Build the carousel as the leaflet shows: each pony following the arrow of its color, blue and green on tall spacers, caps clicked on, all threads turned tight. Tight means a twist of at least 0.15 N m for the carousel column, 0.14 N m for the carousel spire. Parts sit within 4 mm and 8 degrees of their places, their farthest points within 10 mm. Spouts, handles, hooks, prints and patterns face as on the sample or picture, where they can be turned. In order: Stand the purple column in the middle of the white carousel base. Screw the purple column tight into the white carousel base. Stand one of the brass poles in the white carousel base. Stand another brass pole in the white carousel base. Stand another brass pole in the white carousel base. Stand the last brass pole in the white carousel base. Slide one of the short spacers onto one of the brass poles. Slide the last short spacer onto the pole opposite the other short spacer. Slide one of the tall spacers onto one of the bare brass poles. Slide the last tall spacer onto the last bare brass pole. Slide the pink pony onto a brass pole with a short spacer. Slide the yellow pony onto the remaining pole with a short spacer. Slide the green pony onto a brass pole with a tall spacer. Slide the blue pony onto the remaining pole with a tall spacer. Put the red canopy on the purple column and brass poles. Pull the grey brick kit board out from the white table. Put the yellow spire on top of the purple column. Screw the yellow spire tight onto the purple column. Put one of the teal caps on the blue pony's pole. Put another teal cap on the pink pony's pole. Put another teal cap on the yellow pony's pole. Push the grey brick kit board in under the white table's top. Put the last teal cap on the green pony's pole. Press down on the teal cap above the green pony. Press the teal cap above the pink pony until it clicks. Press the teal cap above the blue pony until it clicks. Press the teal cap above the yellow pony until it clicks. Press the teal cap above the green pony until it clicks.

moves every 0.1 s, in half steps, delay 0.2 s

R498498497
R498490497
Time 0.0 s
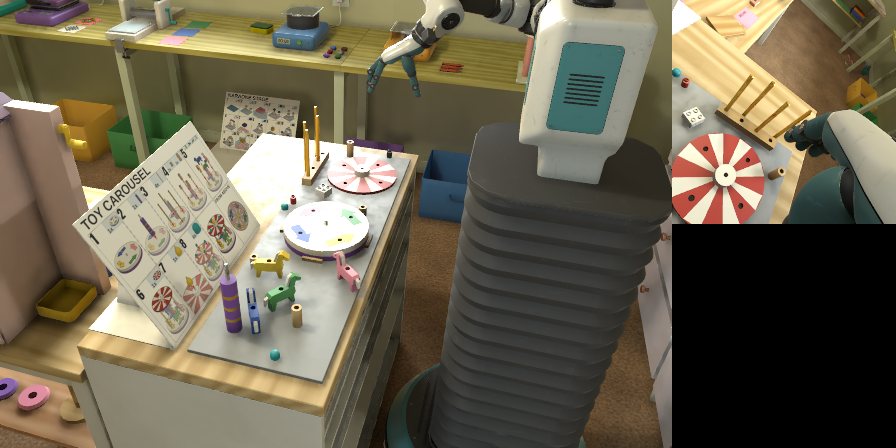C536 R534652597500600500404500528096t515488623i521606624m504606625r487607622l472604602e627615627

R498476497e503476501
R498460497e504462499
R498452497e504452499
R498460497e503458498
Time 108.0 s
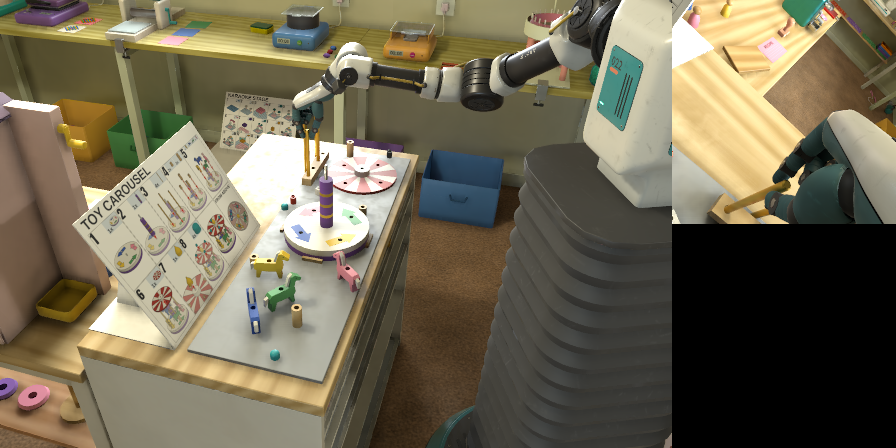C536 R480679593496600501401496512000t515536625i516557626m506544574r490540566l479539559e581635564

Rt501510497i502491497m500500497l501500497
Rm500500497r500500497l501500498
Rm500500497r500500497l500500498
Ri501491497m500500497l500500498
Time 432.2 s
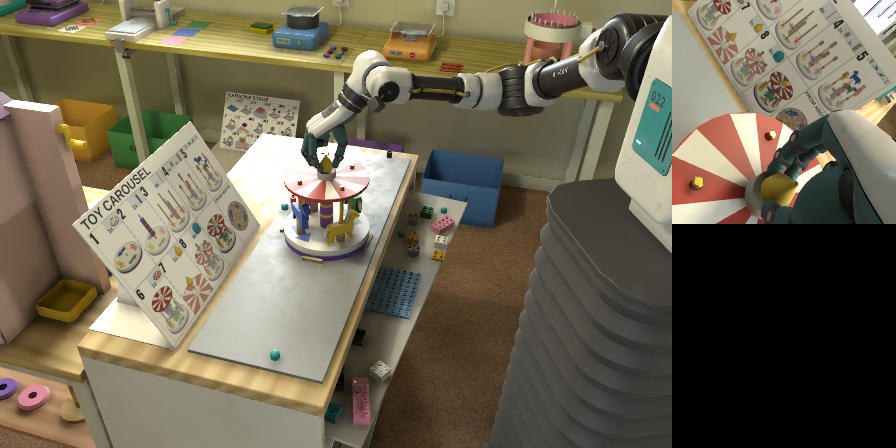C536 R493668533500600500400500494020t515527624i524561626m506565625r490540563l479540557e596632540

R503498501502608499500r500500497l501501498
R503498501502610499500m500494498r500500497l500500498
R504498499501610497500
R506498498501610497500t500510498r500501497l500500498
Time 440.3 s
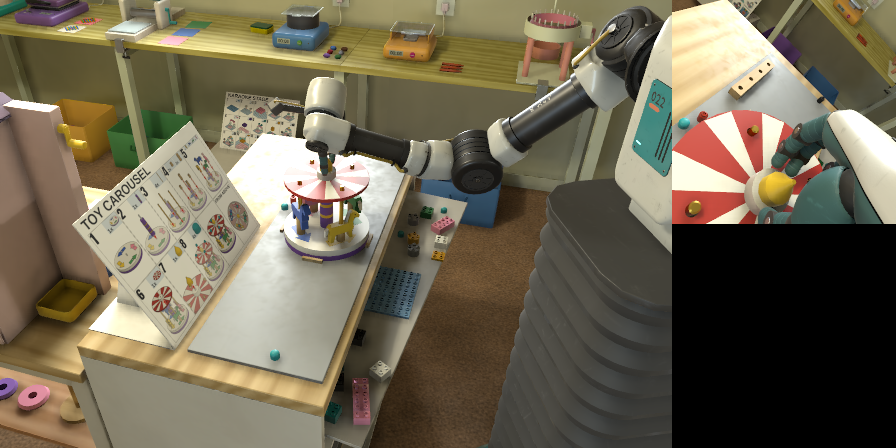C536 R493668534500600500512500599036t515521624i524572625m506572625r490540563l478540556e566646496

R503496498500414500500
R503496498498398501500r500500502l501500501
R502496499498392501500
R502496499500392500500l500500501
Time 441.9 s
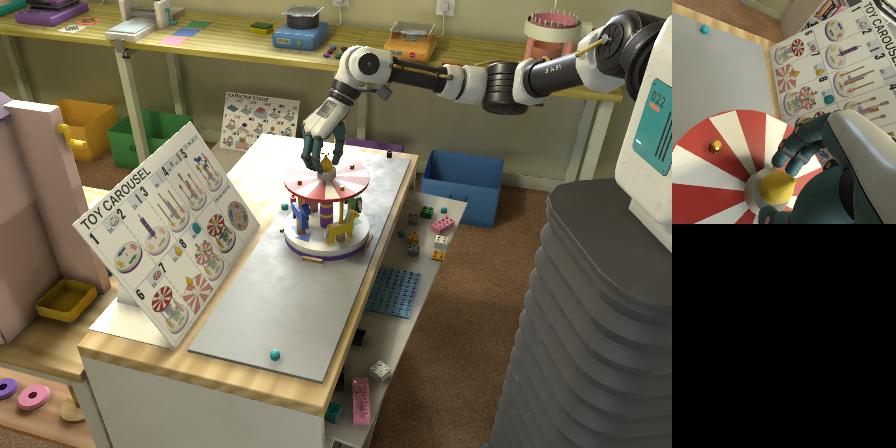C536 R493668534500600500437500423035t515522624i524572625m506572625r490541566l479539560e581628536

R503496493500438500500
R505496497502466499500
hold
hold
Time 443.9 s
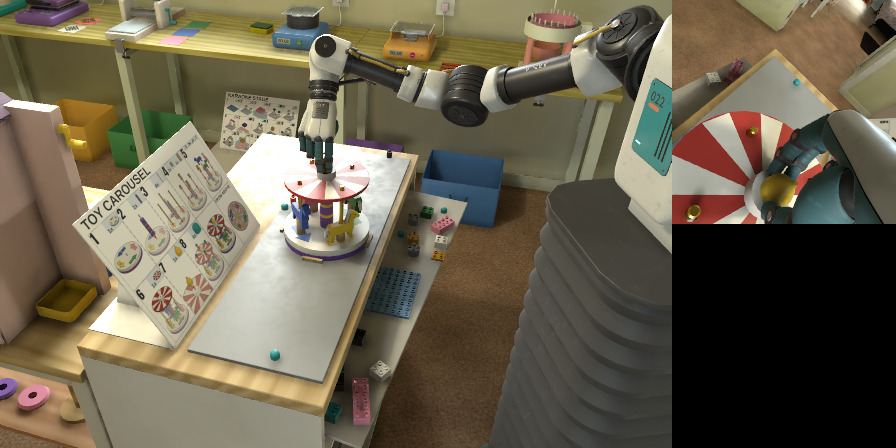C536 R493668534500600500485500401021t515526624i524562625m506564625r490541564l479539557e565626526

R503496501500576500500t500506499m500497499l500500498
R503496501500590500500m500496499r500500497l500501498
R503496501498592501500t500507499i499496499l500501498
R503496501499590503500t500507498i499495499m500495498r500501497l500501498
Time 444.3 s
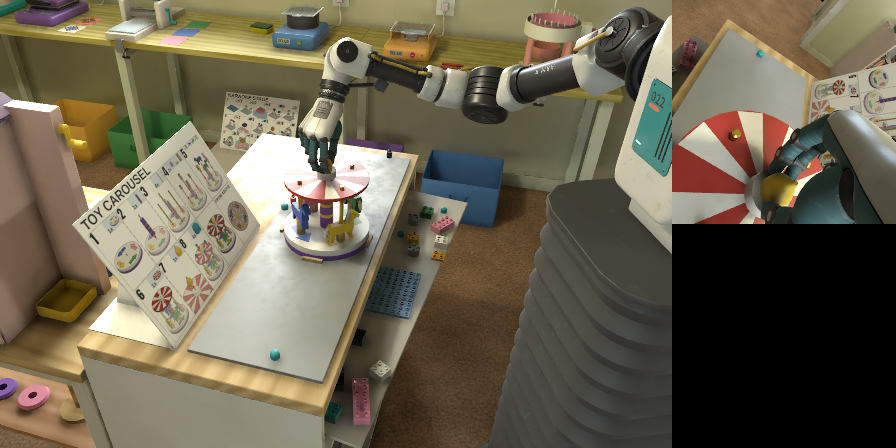C536 R493668534501600501440501420021t515527624i524562625m506564625r490540561l479539555e582628537

R502496499501586502500m500494498l500501498
R502496499500584500500r500501498
R500496500500586500500l500501498
R502496499500588500500
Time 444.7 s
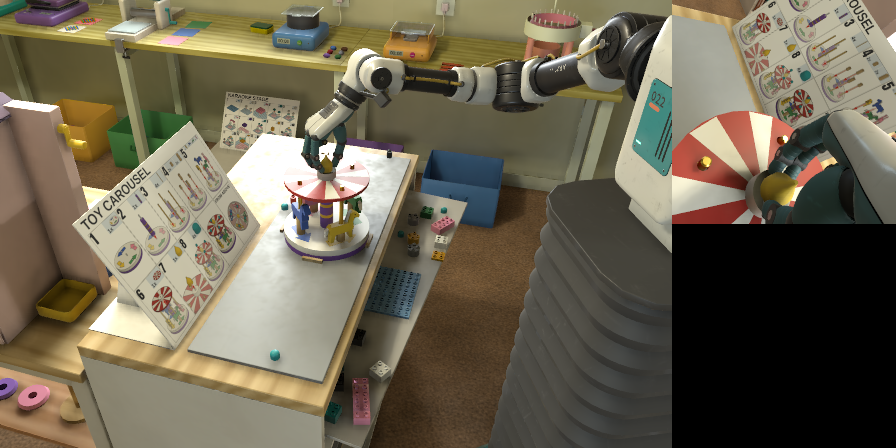C536 R493668534501600500405501470021t514527624i524562625m507564625r490541558l478541552e595628542

R503498501501596502500t501507499r499501499
R503498501501602502500
R503496501502590499500
R503496498501570497500
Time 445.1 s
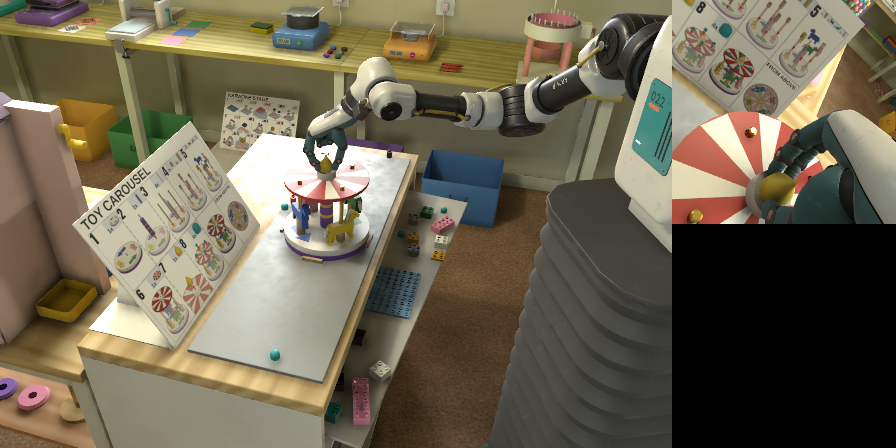C536 R493668534499600499407500536021t515527624i524562626m507564625r490542557l478542551e593642530

R503498498502538499500
R504498499502514499500
hold
hold
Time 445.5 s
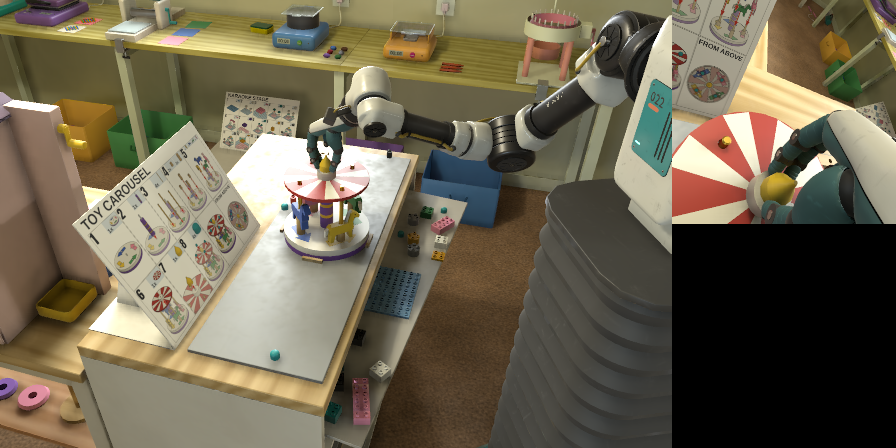C536 R492668534500600500423500564021t515527624i524562625m507564625r490542557l478542551e588649519

Rt500509498i499494498m499493497
R503496498500500500500t501517495i499490497m499490496l500500501
R504496499500508500500t501522493i498488496m499487495
R504496499500520500500t501522493
R504496499502534499500t501523492i497487495m499486494r500501499l501500500
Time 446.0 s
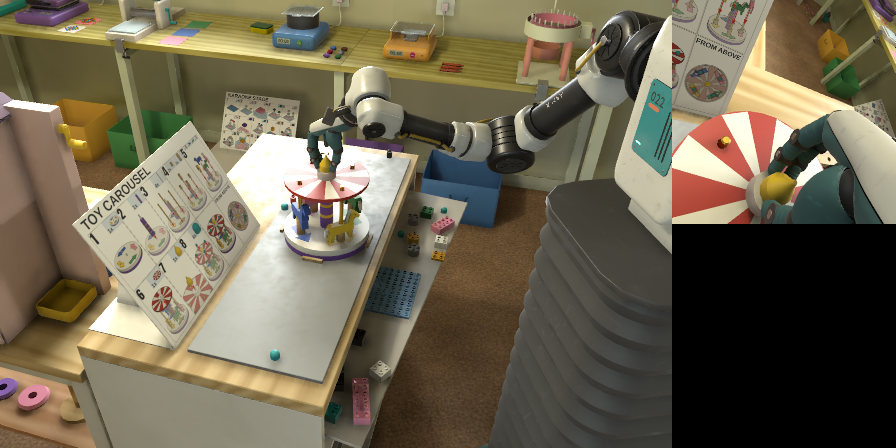C536 R493668534500600500425500566019t515528624i524562625m506563625r490542557l478542551e587649518

R504496499502542499500
R504496499500538500500i498487496
R504496499500528500500
R504496499501516497500
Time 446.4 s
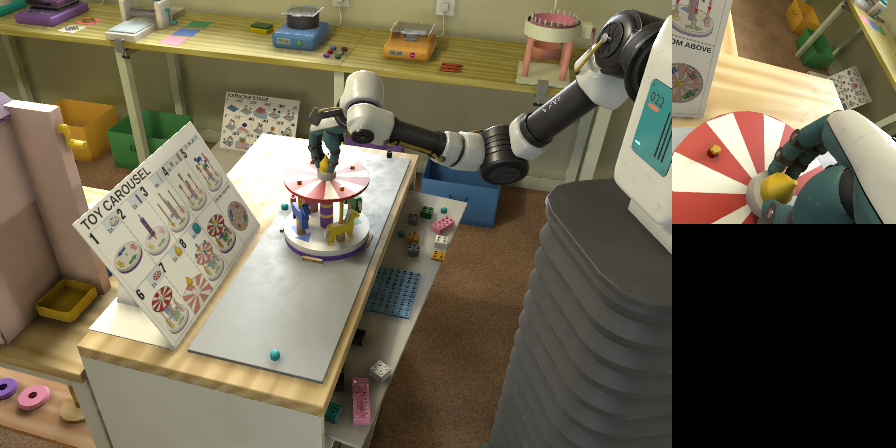C536 R492668534500600500445500583019t515528624i524561625m506563625r490543556l478542551e581651510

hold
hold
R506496498500510500500
R506496498500520500500
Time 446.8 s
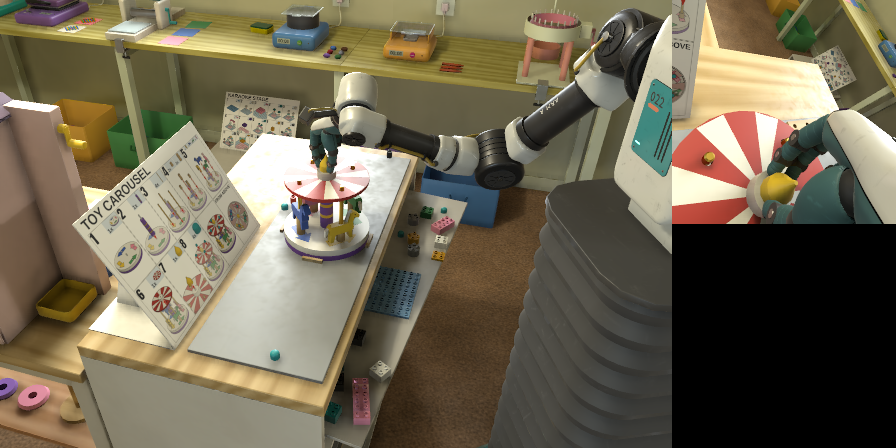C536 R492668534500600500451500587019t514528624i524561625m506563625r490543556l478542551e579651508

R504496499500534500500
R506496498500542500500
R506496498499540498500
R506496498499528498500
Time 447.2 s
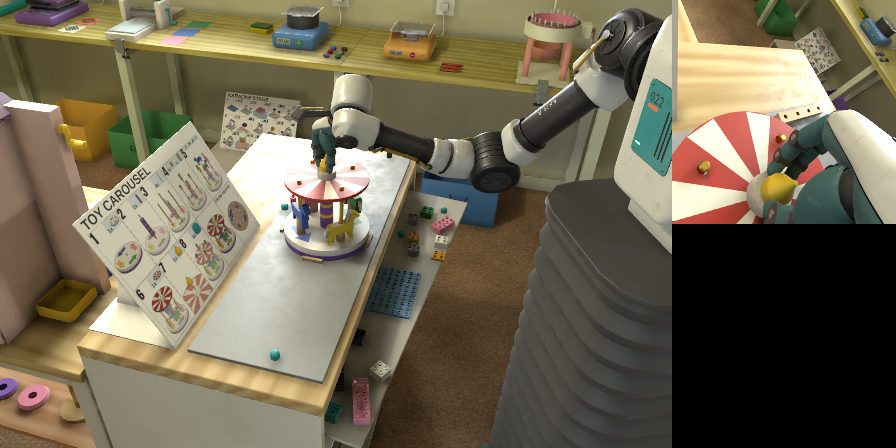C536 R492668534499600500471500596019t513528624i525560625m506563625r490543556l478542551e575651503

R507496500499516498500t505523493
hold
hold
hold
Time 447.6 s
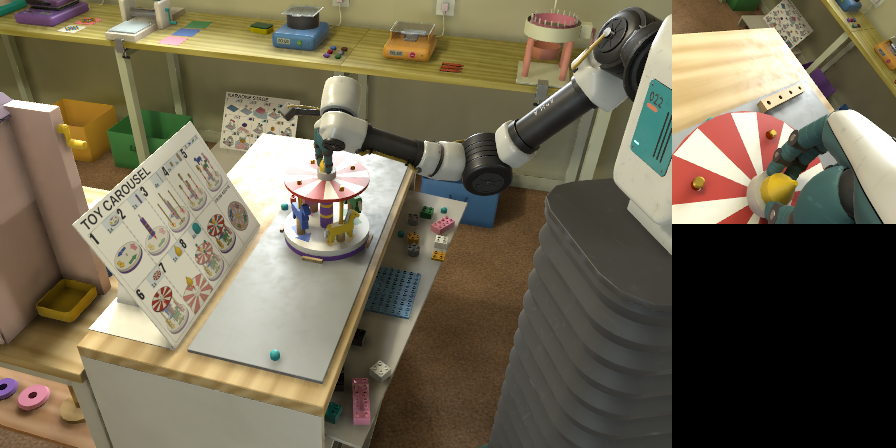C536 R492668534500600500484500599019t513528624i525560625m506564625r490543556l478542551e572650500

R506496498500508500500t506523493
R506496498500518500500
R506496498499522498500
R504496499501520497500
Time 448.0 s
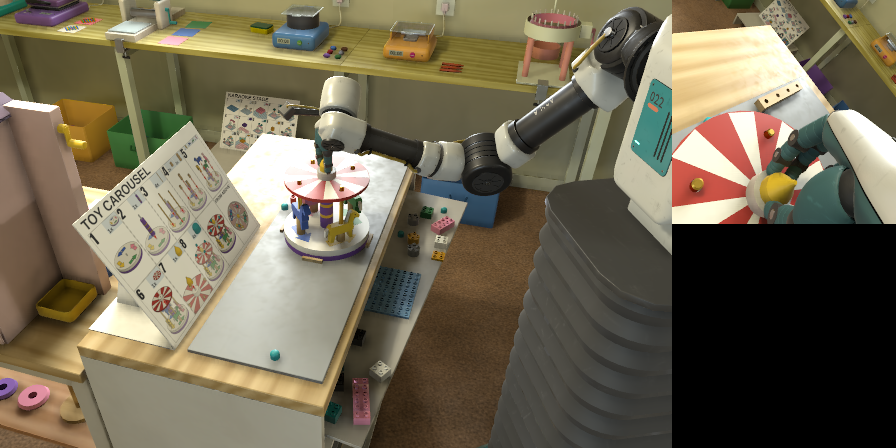C536 R493668534499600500490500599018t513528624i525560625m505563625r490543556l478542551e571649499

R506496498501512497500t507523493i496488495
R506496498500506500500
hold
Rt509523492i496487495
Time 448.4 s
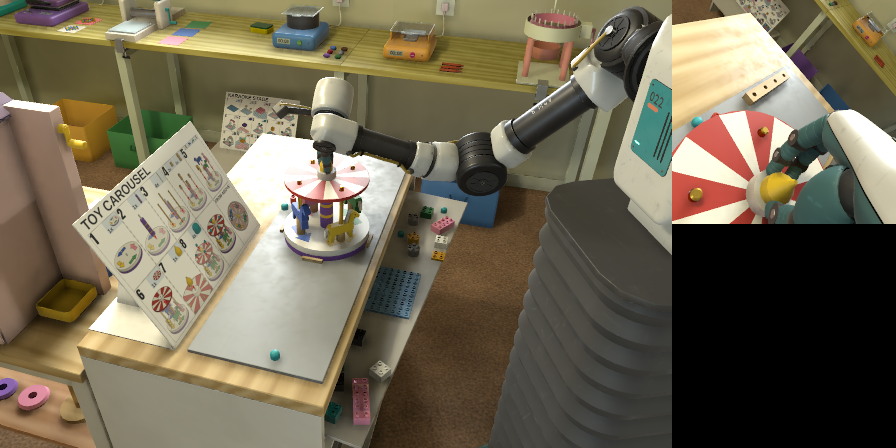C536 R493668534500600500499500600018t512529624i525561625m505563625r490543556l478542551e568648498

R506496498499500498500t507517495i497490497m500489496
Rt502506499i499497499m500496499
Rt499499500i500501500m500501500
Rt500497500i500503500m500503500
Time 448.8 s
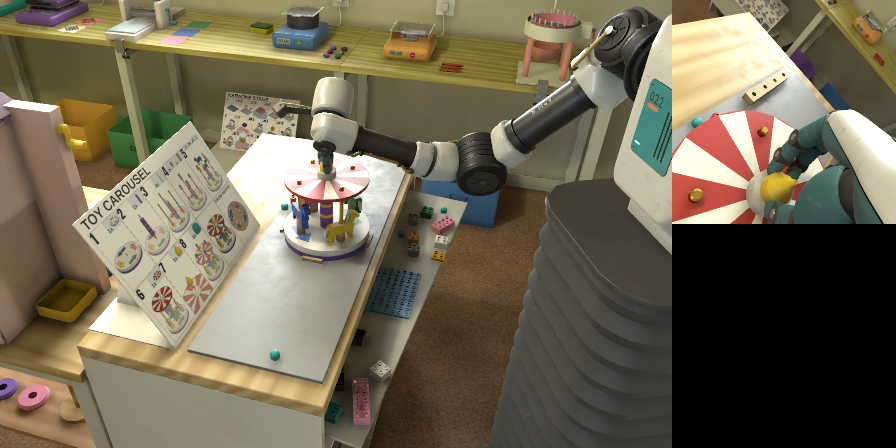C536 R493668534500600500499500600019t513528624i525561626m505563626r490543556l478542551e568648498

Rt500495500i500504500m500505500
Rt501493499i500509499m500508499r500498503l500499502
Rt502496500i499509499m501506500r500497504l501498505
Ri498506500m501503500r500498507l500499504
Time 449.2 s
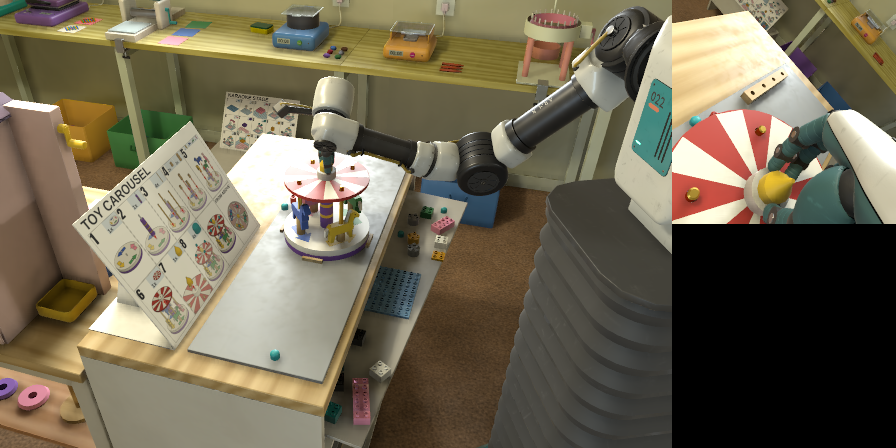C536 R493668534500600500500500600030t512523624i525567626m505569625r490543557l478541552e568648498

Ri499501500
Rt501501500r500500504l500500502
hold
Rr500500502l500500502
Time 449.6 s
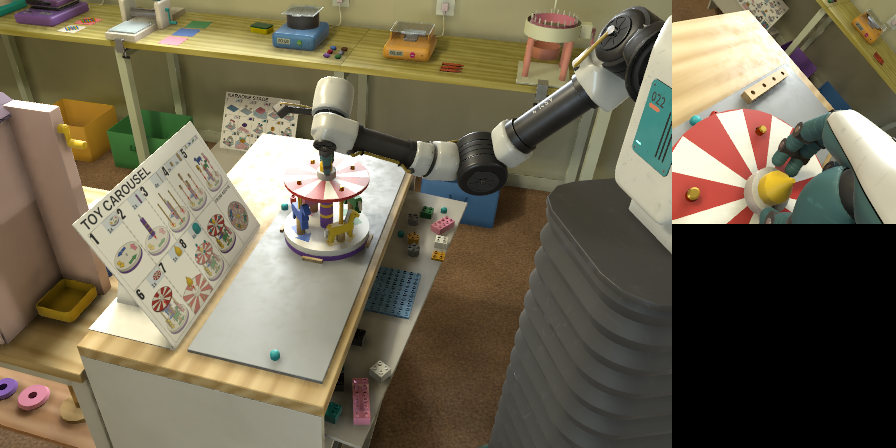C536 R493668534500600500500500600035t514522624i524572625m506572625r490540564l478540556e568648498

Rr500500502l500500502
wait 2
R502494499
R502482499l501499501
R502466499
R503452498
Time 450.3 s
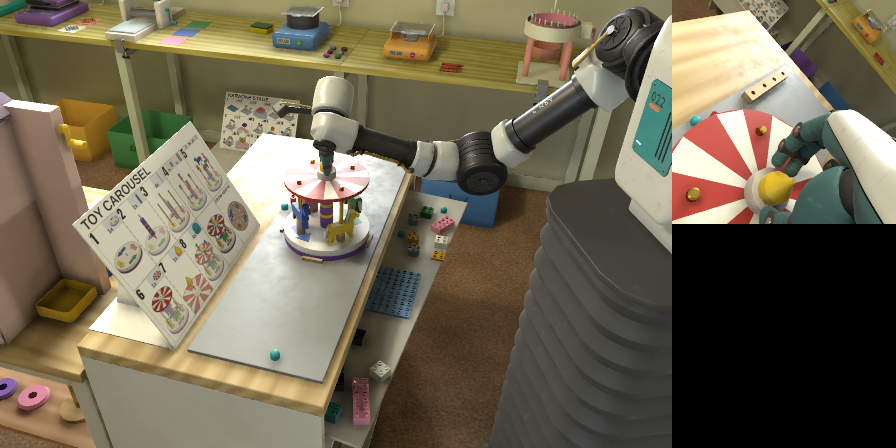C536 R493667534500600500500500600035t515522624i524572625m506572625r490540566l478540559e568648498

R503446498
R503452498
R502462499
R502478499
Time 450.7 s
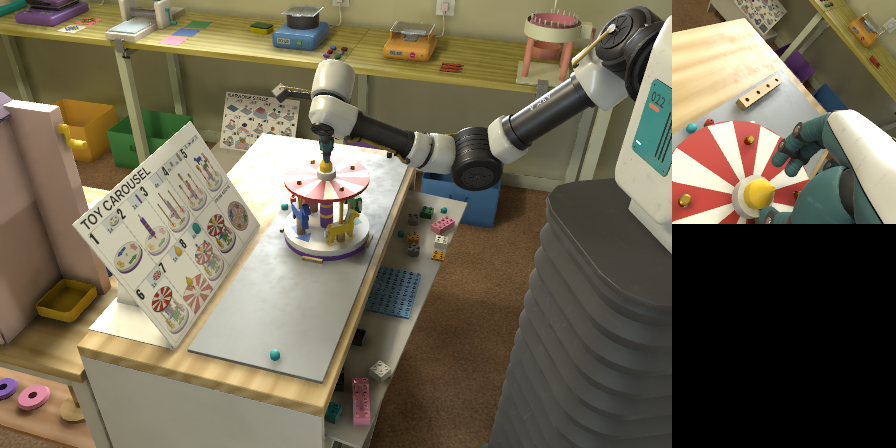C536 R493658534500600500500500600035t515522624i524572625m506572625r490540566l479539560e565645499

hold
hold
hold
R512494518502502503500t501502500i499500500m500499500
R524490539503504505500t501509499i499496500m500495499r500500498l500500499
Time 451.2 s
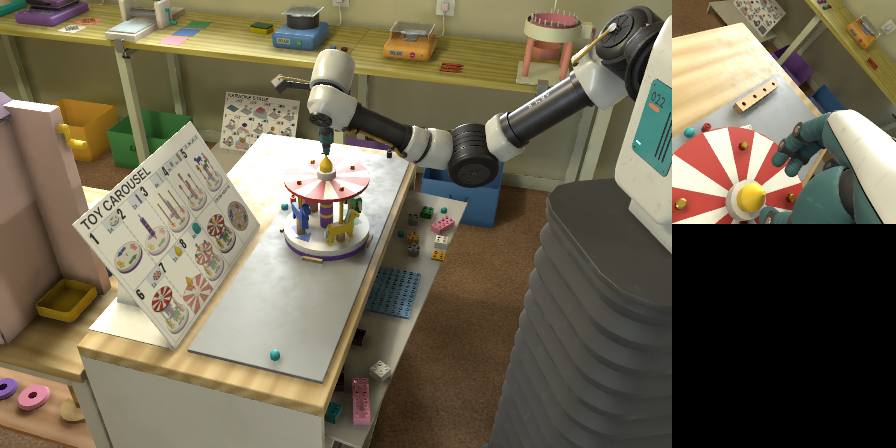C536 R493656534500600500500500600035t515522624i524572625m506572625r490540566l479539560e564644499

R537488566507506507500t500502500i500499500m500498500r500500499l501500500
R544486584508508509500t501510498i500495499m500494498r500500498l500500499
R551486594508508512500t500499500i500498500m500499500r500500501l500500501
R552488595509508513500t500506499i500497500m500497499r500500499l500500499
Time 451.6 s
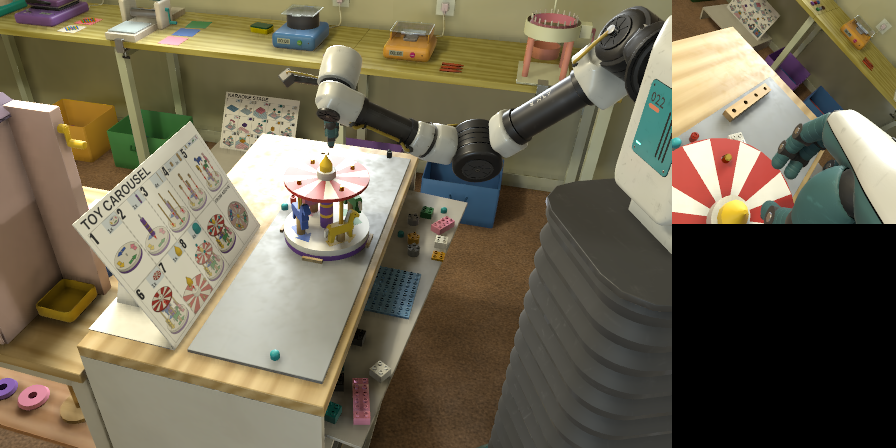C536 R498655544497600503503497600028t515527624i524570625m506569625r490540565l479539559e572644511

R558502591509508513500t499496501i500500501m500502501r500500501l500500501
R562520579508508512500
R566544559505508511500
R565564536502506511500
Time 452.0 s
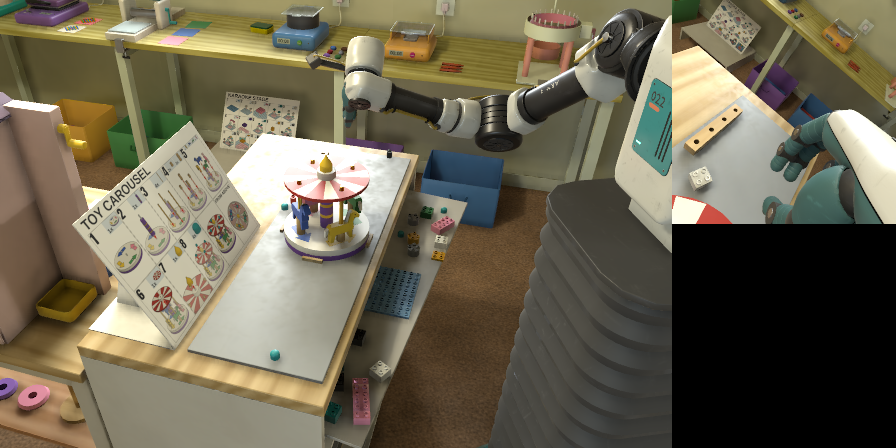C536 R509655565488599510509491599023t515529624i524568625m506567625r490540565l478539559e592636536

R562582514500506507500
R558590500498504504500
R553594493498504504500
R552594492499502506500
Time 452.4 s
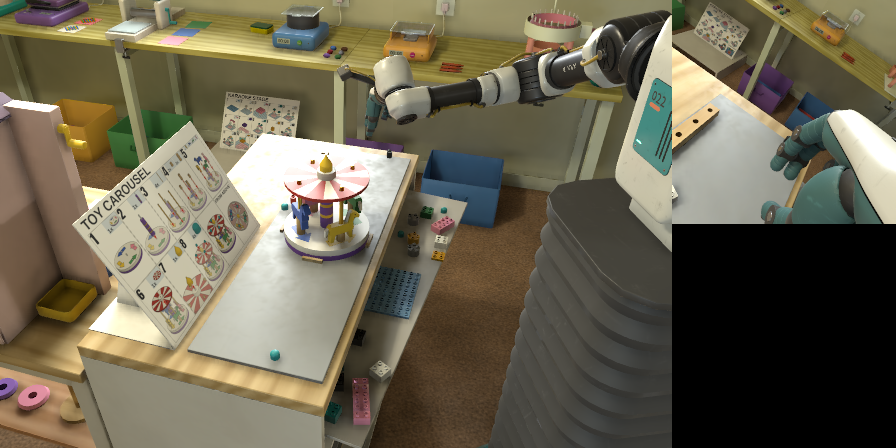C536 R522670571482598512514490599027t515526624i524568626m506568625r490540566l478539560e609624548

R553596493499502506500
R553594493498502504500
R552594492498504504500
R554596490499504506500
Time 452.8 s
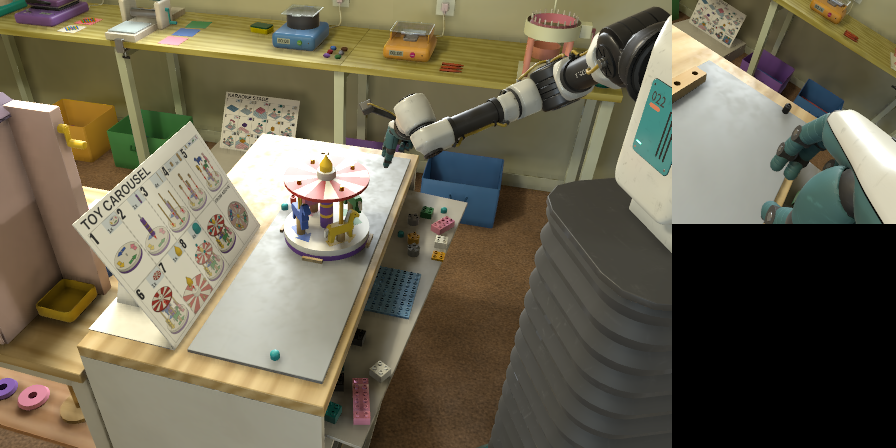C536 R533690570479597511516492598027t515526624i524568626m506568625r490540566l478539560e620631544

R554596490499502506500
R553596493499502506500
R552594492499502506500
R549590491498502504500
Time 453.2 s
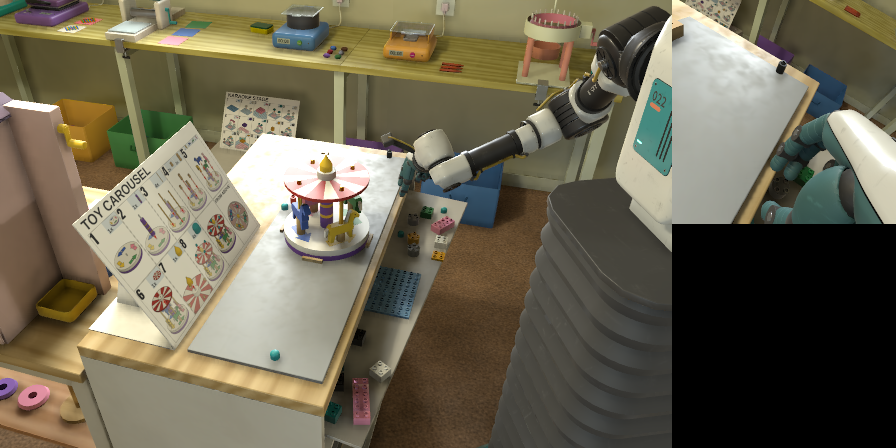C536 R544710569475596510518494598027t515526624i524568626m506568625r490540566l478539560e629642533

R529574497499502503500
R504554502499502503500
R479532504
R466518506
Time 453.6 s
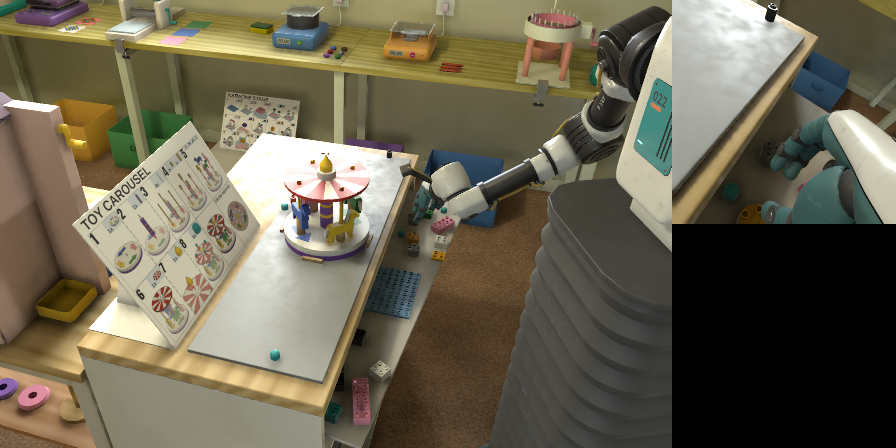C536 R552728568473596510520496598027t515526624i524568626m506568625r490540566l478539560e631650524

R473506506
hold
R499496498
hold
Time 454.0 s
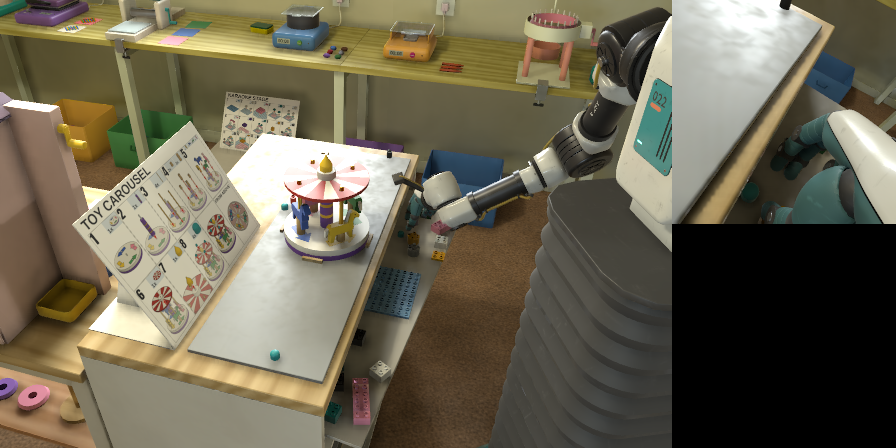C536 R547732570472596510520496598027t515526624i524568626m506568625r490540566l478539560e626653521

hold
hold
hold
R496496501
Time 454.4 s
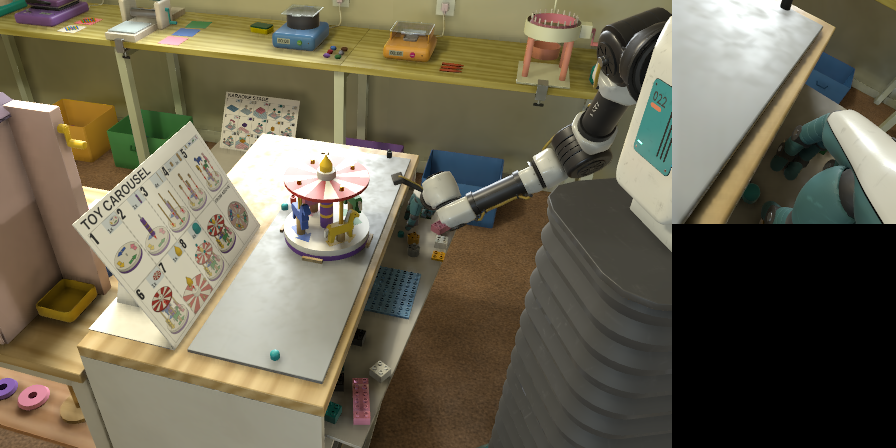C536 R547732570472596510520496598027t515526624i524568626m506568625r490540566l478539560e625653521

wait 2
R501498497
hold
R496502498
R488512501
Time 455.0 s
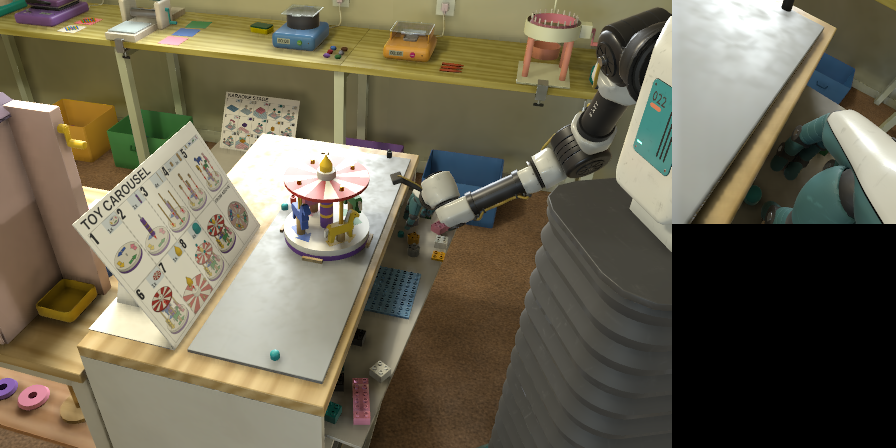C536 R546732570472596510520496598027t515526624i524568626m506568625r490540566l478539560e625653521

R484522501
R487530502
R488532501
R491528501
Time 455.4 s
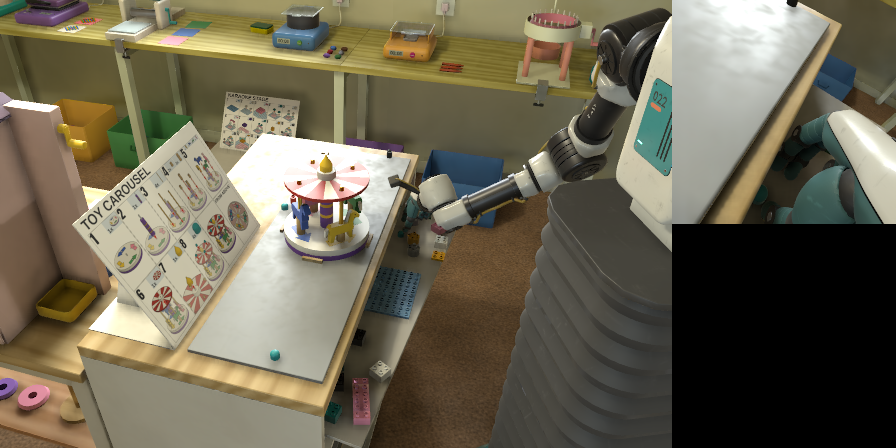C536 R544736571472596510520496598027t515526624i524568626m506568625r490540566l478539560e620655518

R493520500
hold
hold
hold
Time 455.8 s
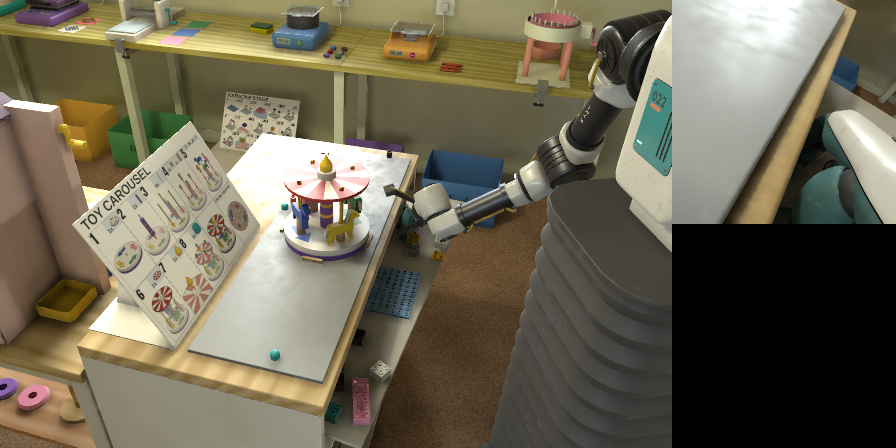C536 R543741571473596510520496598026t515526624i524568626m506568624r490540566l478539560e616657515

Rt500504500i500495500m500497501
hold
Ri500494500m500496501
Rt500504500i500494500m500495500
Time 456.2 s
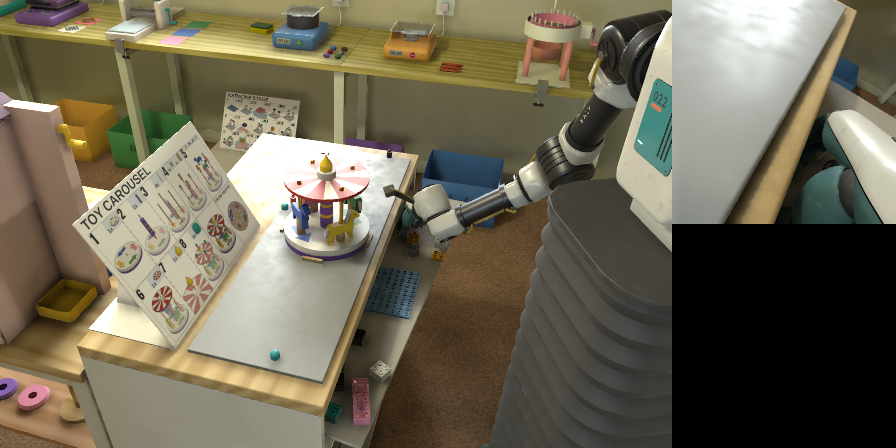C536 R543741571473596510520495598022t515529624i524565626m506567625r490540566l478539560e616657515

Ri500494500m500495500
Rt500503500i500494500m500495500
Rt500499500i500499499m500495500
Rm500495500
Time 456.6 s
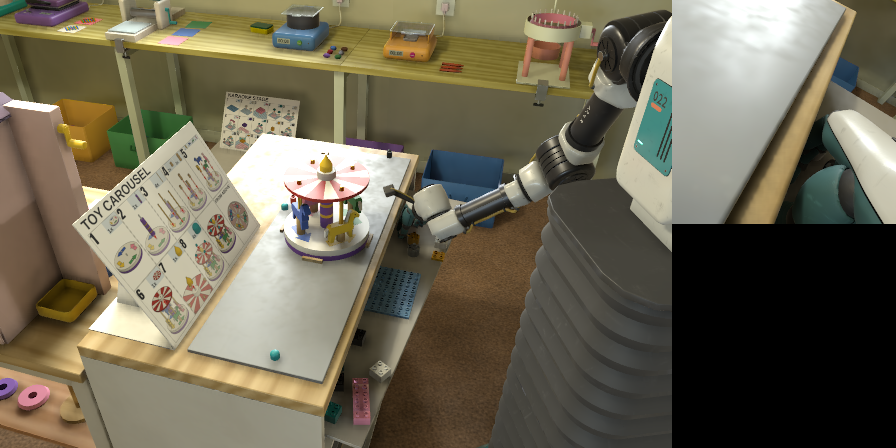C536 R543741571473596510520495598014t515531624i524559626m507563625r490540566l478539560e616657515

Rm500495500
Rm500495500
Ri500501500
Rt500502500m499500500
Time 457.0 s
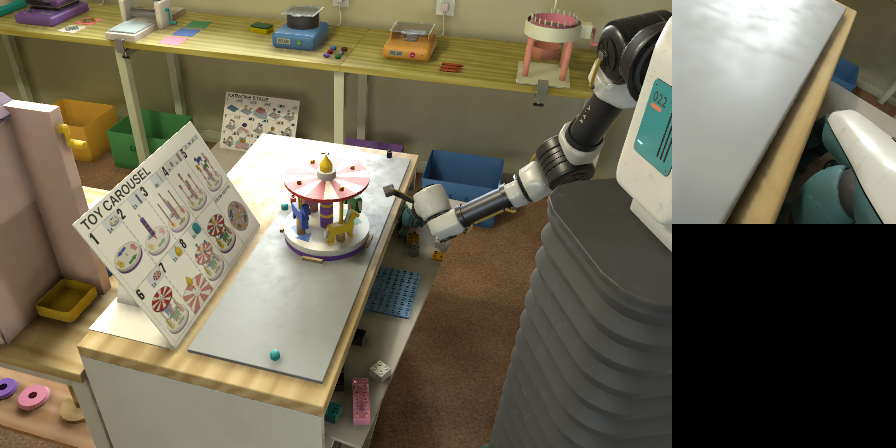C536 R543741571473596510520495598014t515530624i524559625m507559625r490540566l478539560e616657515

Rt501506499i499498500m499499500r500500499l501500499
Rt501508498i499497499m499498499r500500497l501500497
Rm500497499
Ri500497499m500496499r500500497l501500497
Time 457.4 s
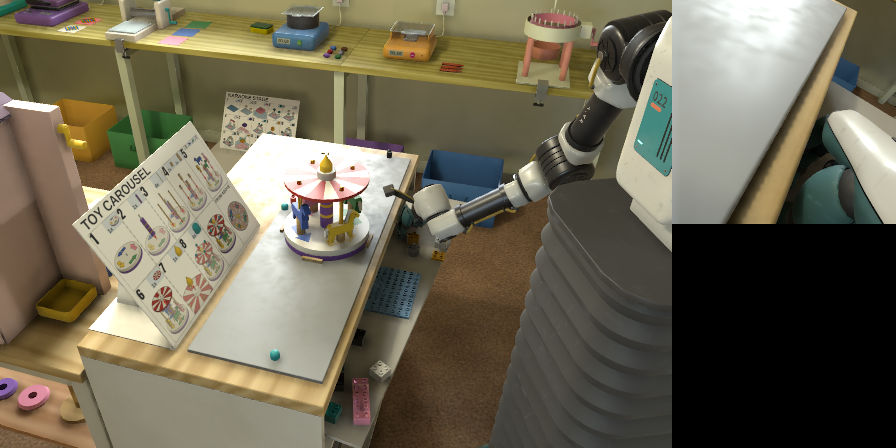C536 R542741571472596510520495598012t515532624i523559625m506559625r490540565l479539559e616657515

Rt500506499r500500497l501500497
hold
Rr500500497l500500498
hold
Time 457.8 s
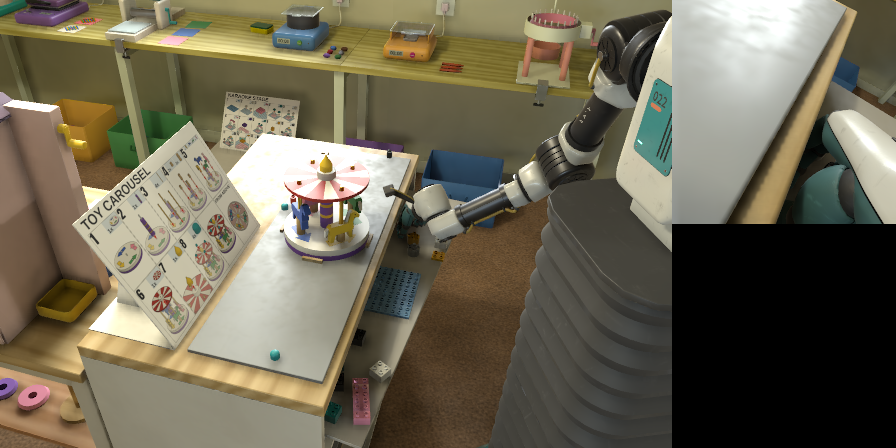C536 R543741571472596510520495598011t515532624i524559625m507558625r490540561l479539555e616657515

R505488497
R511472495r500501498l500501499
R516454494t499505498
R521448491t499503499i499498500m500497499r500502499
